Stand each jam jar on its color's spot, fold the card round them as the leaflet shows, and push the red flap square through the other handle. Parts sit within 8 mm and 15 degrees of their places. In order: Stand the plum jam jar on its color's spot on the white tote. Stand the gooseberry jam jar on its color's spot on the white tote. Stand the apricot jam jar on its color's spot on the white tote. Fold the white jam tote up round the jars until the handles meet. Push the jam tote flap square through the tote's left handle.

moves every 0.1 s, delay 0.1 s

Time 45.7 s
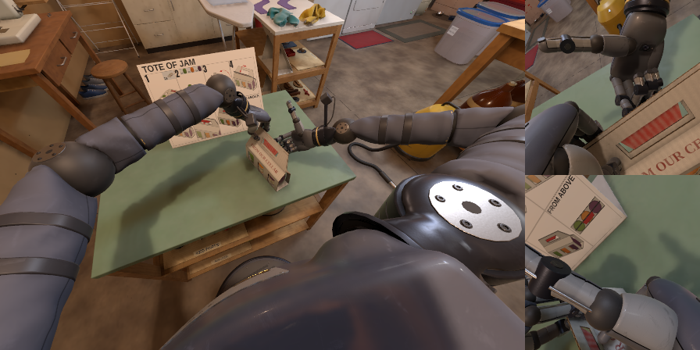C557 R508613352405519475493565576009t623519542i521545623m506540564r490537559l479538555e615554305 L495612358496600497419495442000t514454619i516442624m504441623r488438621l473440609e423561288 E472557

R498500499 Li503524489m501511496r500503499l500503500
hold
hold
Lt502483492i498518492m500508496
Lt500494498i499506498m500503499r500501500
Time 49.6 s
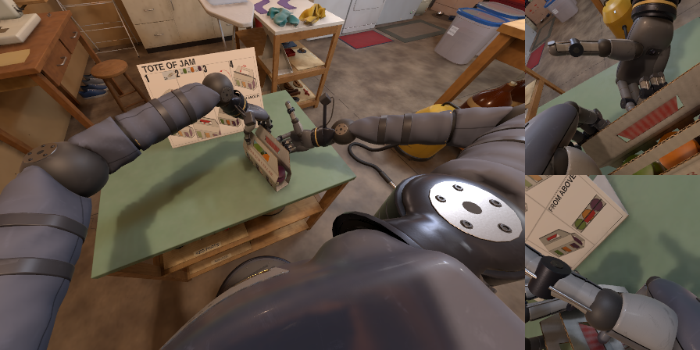C557 R507613352405519475493565576009t623519542i521545623m506540564r490537559l479538555e615554305 L494610357498600499420497440057t515489625i521417626m504417625r488417621l473415609e421560287 E472557

hold
Lt500499499
hold
Lt500501500i500504500m500504501r500504500l500504500
R500500501 Li500505500r500505500
R501500501 Li500505500m500505500r500505500l500504500
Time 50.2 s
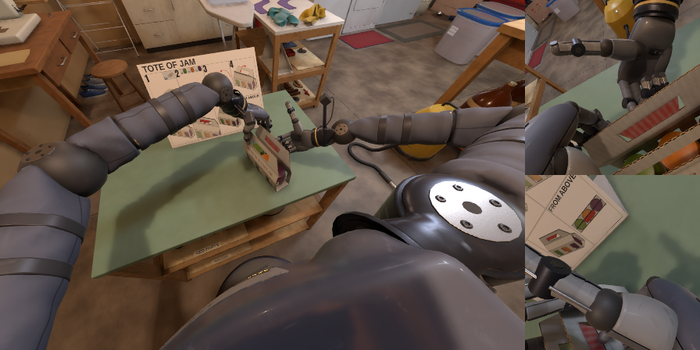C557 R507613352405519475493565576009t623519542i521545623m506540564r490537559l479538555e615554305 L494610358498600498420497439055t515491624i521420626m504420626r488420621l473418609e421560287 E472557

R501500501 Li500505500m500505500r500505500l500504500
R502500502500499500500 Li500505500m500505500r500505500l500504500
R502500502 Li500506500m500505500r500505500l500504500
R501500502 Li500506500m500505500r500499500l500504500
R501499502 L500501500i500506500m500505500l500504500
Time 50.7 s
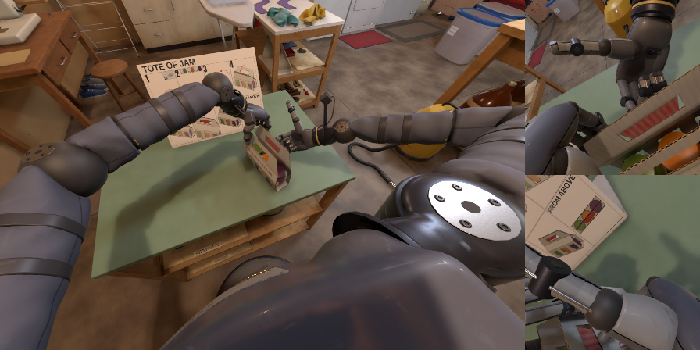C557 R508613353405519474493565576009t623519542i521545623m506540564r490537559l479538555e615554305 L494610358498600498420497439048t515491625i521428626m504427626r488426621l473424609e421560287 E472557

R501499502500499500500 L499502499i500501500m500505500l500504500
R502500502 L499502499m500506500l500504500
R501500501500499500500 L500502500t500498500i500502500m500501500l500506500
R501500501 L500503500t501481498i500511497m500503498r500502500l500507500e500499500
R501500501500499500500 L500503500t503464493i499519495m500507497r500504500e500499500
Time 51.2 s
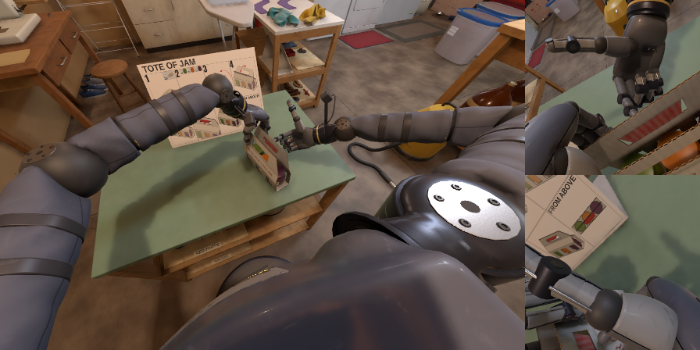C557 R509613354406519473491565576009t623519542i521545623m506540564r490537559l479538555e615554305 L494611357498600498420497440038t515487624i521434625m504432625r488424621l472432609e421560287 E472557

R499500500 L500502500t504458487i499522492m500511496r500506499e501499501
R496500497 L500502500t502474490i499518492m500507497r500506499
R494500495 L500501500t502477490i499525490m501512497r500505499l500506500
R494499495 L499500500i500525490m501512497r500504500l500509500
R496499497 Lt502479491i499524490m500512497r500503500l500509500
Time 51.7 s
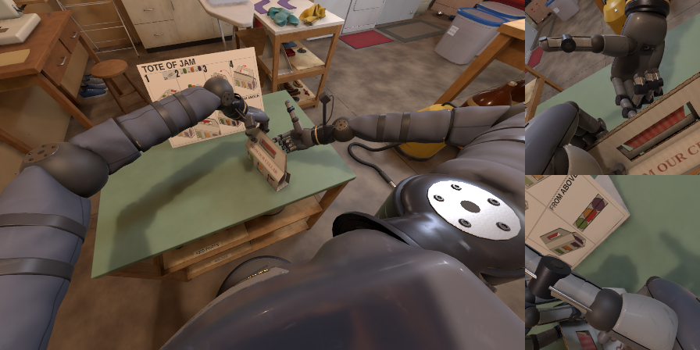C557 R507613352406519472491565576009t623519542i521545623m506540564r490537559l479538555e615555306 L494613357498600498420497439002t516462620i521447623m505445622r488432620l472440610e421560287 E472557

L500499499t502476489i498524489m500511497r500503500l500508500
Lt502474488i499524489m500510497r500503500l500506500
Lt502473487i498524488m501511496r500503500l500505500
Lt502471486i497524488m501511496r500503500l501504500
Lt502470485i498525487m501512495r500503500
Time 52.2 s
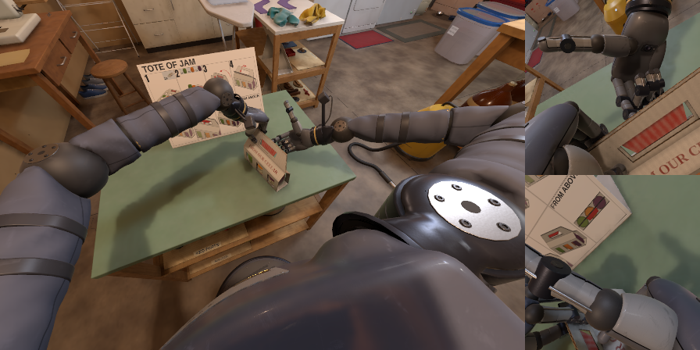C557 R507613352406519472491565576009t623519542i521545623m506540564r490537559l479538555e615555306 L494613357498600498421497439000t516463622i521450624m506449624r488437620l472450610e421560287 E472557

L500498499t502469485i497526487m499512494r500503499
L500498499
L500498499r500503500
Lt503467483m497511494r500501500
Li497524487r500502500
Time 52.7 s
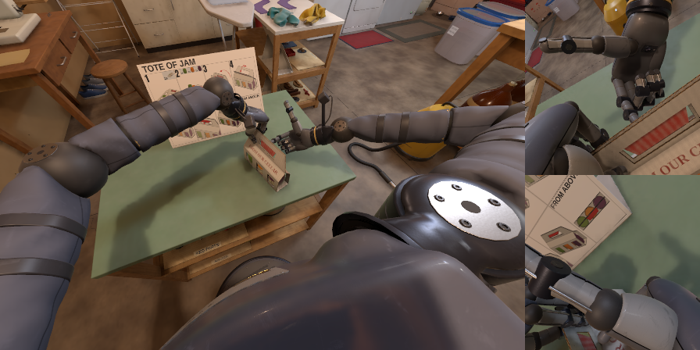C557 R507613352406519472491565576009t623519542i521545623m506540564r490537559l479538555e615555306 L494613357498600498421497439000t516464623i521452625m507451624r488441620l473451610e421560287 E472557

hold
L499499499503500497500
L497499498507500492500
L496499496509500488500m501511493r500502500
R499500499 L495499496510500487500
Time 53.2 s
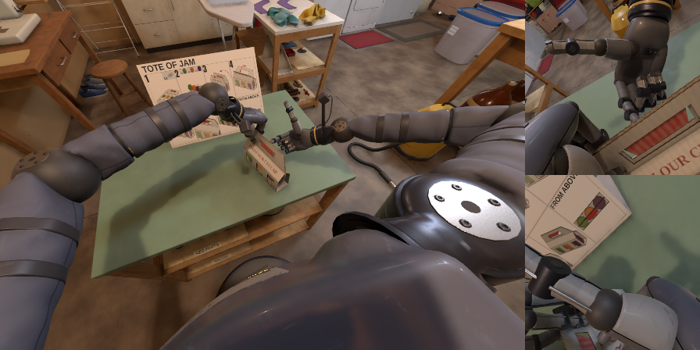C557 R507613352406519472491565576009t623519542i521545623m506540564r490537559l479538555e615555306 L494612357508599506421510440000t516465623i521452625m504451624r488442620l473451610e414564284 E472557

L496500497508500489500
hold
L500500500t503467483m499512492r500502500
hold
hold
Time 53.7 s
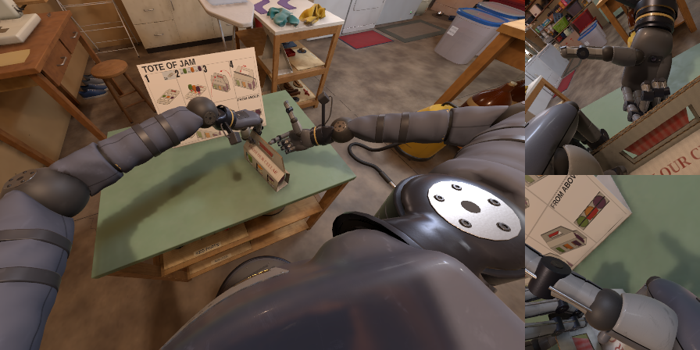C557 R507613352406519472491565576009t623519542i521545623m506540564r490537559l479538555e615555306 L493612357517598513423522441000t516465623i521452625m506452624r488445620l473451610e409568281 E472557

hold
Li497523487r501502500
L499501500
hold
Lt502467484m499513491r500501500
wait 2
R491500496500498500500 L499501500499500502500
R483501492500496500500 L499501500498500504500t502468484m500513491r500501500
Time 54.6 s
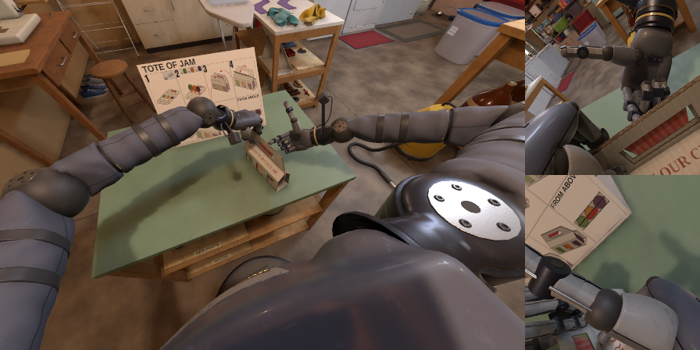C557 R505613351406519471490565576009t623519542i521545623m506540564r490537559l479538555e614555307 L493612357516598513422521440000t516464623i521452625m505451624r488448620l473451610e409568281 E472557

R485501491500496500500
R491500493 L499502500
R493499495 L499503500500498500500
R492499495e497497506 L500505500500497500500i497522488r500502500
R492500494e496497506 L501505501500496500500
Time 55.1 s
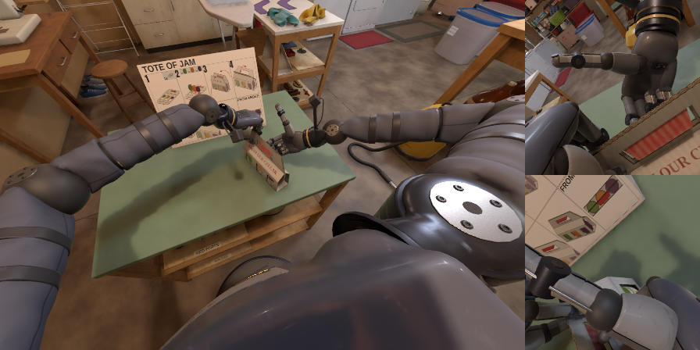C557 R500614348407519469488565575009t623519542i521545623m506540564r490537559l479538555e612555311 L493613357514598511423518438000t515465623i521453624m504452624r488449620l473451610e410567282 E472557

R491499493e496497506 L501505502500496500500
R491498494 L501504502500497500500i498518490r500504498
R491496494
R492494495
R493490496
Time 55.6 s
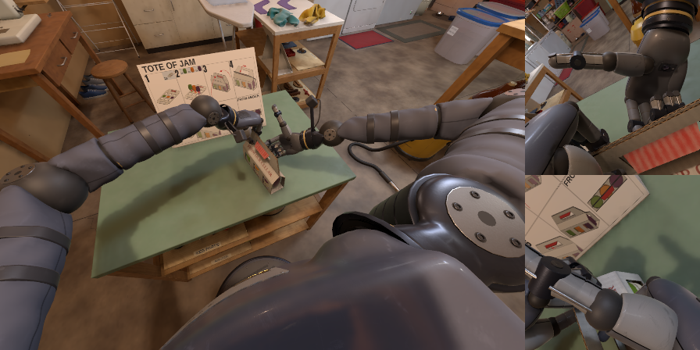C557 R497612346407519469488565575011t623519542i522548624m506540564r490537559l479538555e611553312 L493612357513599511426517435000t514467623i520455624m504452624r488448621l473451610e410566282 E472557

R494489498
R496488499
R497488499
R496489500 Lt506466484i498516491m501514490r501507497
hold
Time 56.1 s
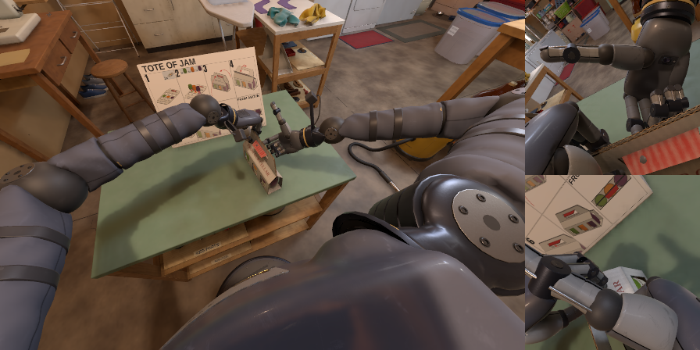C557 R497609344407520468488566574015t623519542i522556627m506540564r490537559l479538555e611552311 L492612357513598512426517435000t513466623i520455624m504451624r487446621l473451610e410566282 E472557

hold
R497492500 Lt507466484i498515492
hold
hold
Lm501515490r502508496
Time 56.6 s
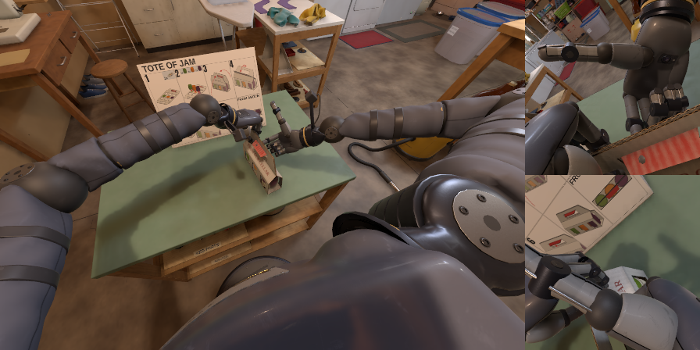C557 R497609344407520468488566574015t623519542i522557627m506540564r490537559l479538555e611552311 L492612357513598512426517435000t513466623i520455624m504451624r487446621l473451610e410566282 E472557

hold
R496494501502501502500
R496497501502504502500
R497499501501506501500
R497501501501506501500
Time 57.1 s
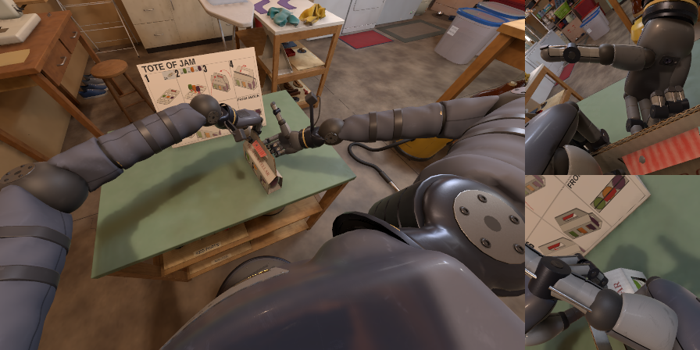C557 R497610345406520473492565575013t623519542i522553626m506540564r490537559l479538555e611553311 L493612357513598511426517435000t513466623i520455624m504451624r489446621l473451610e410566282 E472557

R496503502501507502500
R496504502500508502500
R496504501500507501500
R496503499e499510499 Lt508466485i498515492m501516489r500508496
R496501498
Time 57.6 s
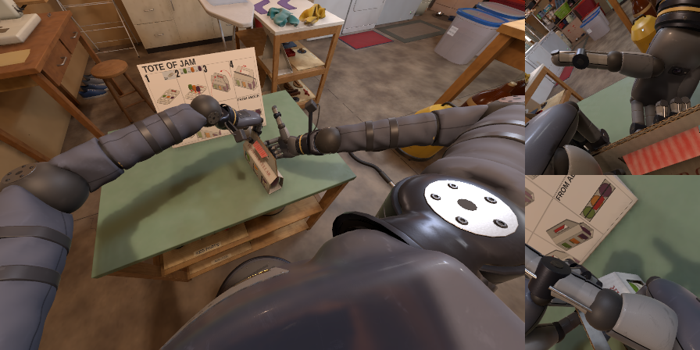C557 R495613346403519484500565576009t623519542i521546623m506540564r490537559l479538555e611558311 L493613357513598512426518435000t513466623i521455624m504451624r488447621l473451610e410566282 E472557

R495499498
R495496498
R496493498 Li498514493r501509495
R495490498
R494488498
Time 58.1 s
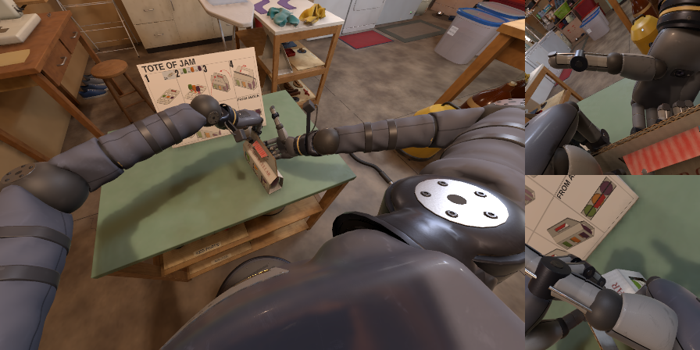C557 R494611345403519484501565576010t623519542i521548624m506540564r490537559l479538555e611558311 L493612357513598512426517435000t513466623i520455624m505451624r487447621l473451610e410566282 E472557

R495487499
R496489499
R497490500
hold
hold
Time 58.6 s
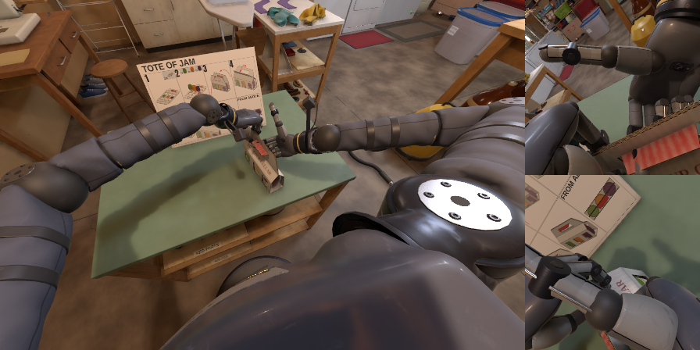C557 R493609344403519484501566575013t623519542i522553625m506540564r490537559l479538555e611557311 L492612357513598512426517435000t514466623i520454624m505451624r487447621l473451610e410566282 E472557

R496493499
hold
hold
R499504500 L502504497500503500500r502510495
R501513502 L501503497500507500500e501501500
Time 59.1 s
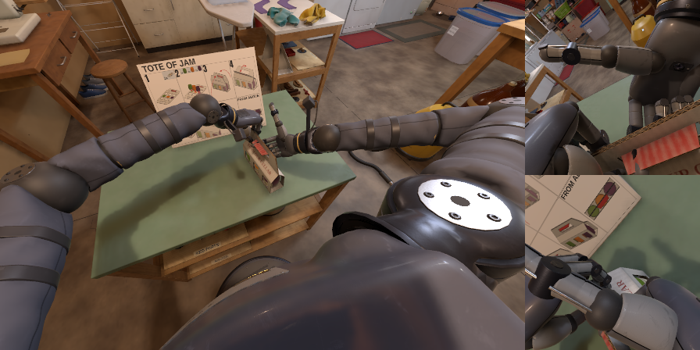C557 R493610344403519484500566576011t623519542i522550625m506540564r490537559l479538555e611558311 L493612357513599511424517437000t514466623i520454624m505451624r487448620l473451610e410566282 E472557

R507511506 L501502499501505499500
R515507509 Li498517491r502509495
R520503511
R521501512
R518500511
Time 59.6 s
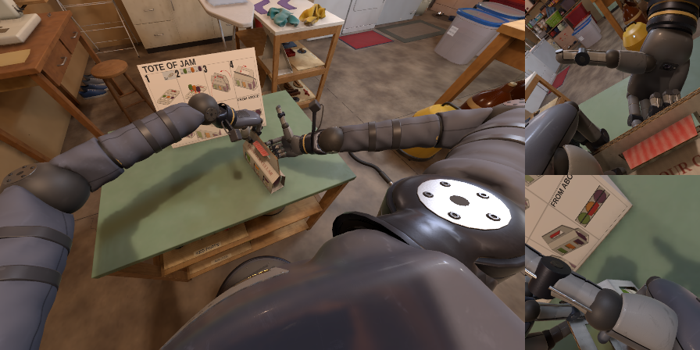C557 R501614349403519484500565576009t623519542i521545623m506540564r490537559l479538555e613556308 L492613357514598511422518441000t515465623i521453624m505451624r487449620l473451610e410566282 E472557

R509499506 Lt507468485i498516492
hold
hold
hold
R505498503 Lt504481494i500510496m500509495r501505497
